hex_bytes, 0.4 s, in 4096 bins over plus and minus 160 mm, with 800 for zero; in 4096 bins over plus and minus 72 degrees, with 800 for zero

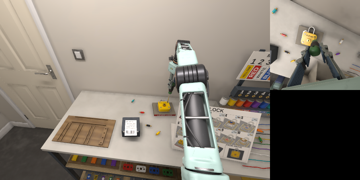R 265 524 696, 1 100 6, 84 -4 54, 31. Base. Camera 773, 0 63 77, 100 0 0

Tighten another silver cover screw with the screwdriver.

7FC7FD81C8027FDBF3FFE800800800
